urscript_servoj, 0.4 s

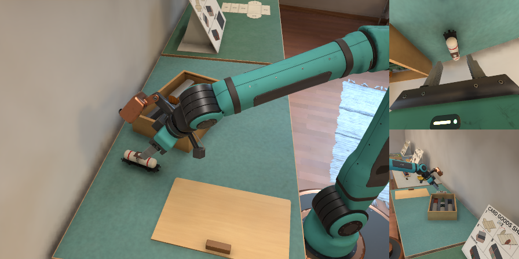R joints -21 -10 117 -30 43 50, 645 142 88, 61 -13 -78, 21 98 0, 58. Camera 409 764 684, 15 -76 -63, -98 -20 1
servoj([-0.3665, -0.1766, 2.0485, -0.5277, 0.7478, 0.8750])
rq_move(122)

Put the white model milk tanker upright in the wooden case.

servoj([-0.3669, -0.1512, 2.0513, -0.5561, 0.7341, 0.9226])
